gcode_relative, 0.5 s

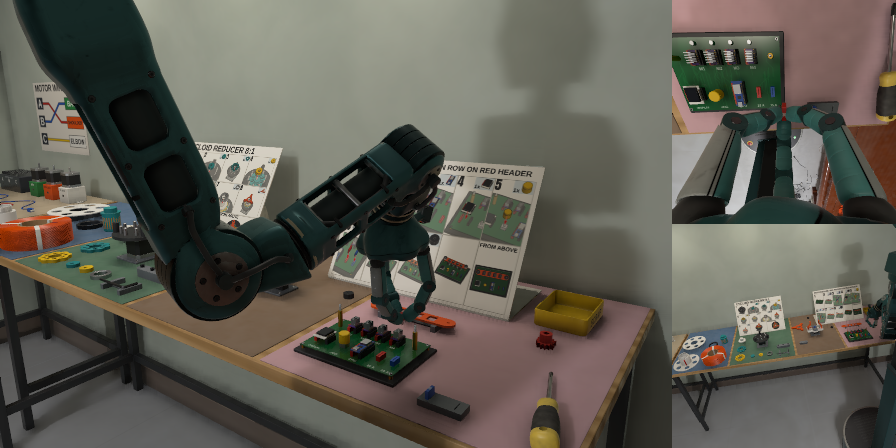R 469 -127 106, 12 -7 -99, -59 -81 -1, 4, tips 0 -10 152, 9 5 152, -8 5 151. Base. Camera -184 -436 414, 82 52 -24, 53 -85 -2

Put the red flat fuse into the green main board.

G91 G1 X10.3 Y35.5 Z-45.0 A3.8 B10.4 C-0.6 S0.0
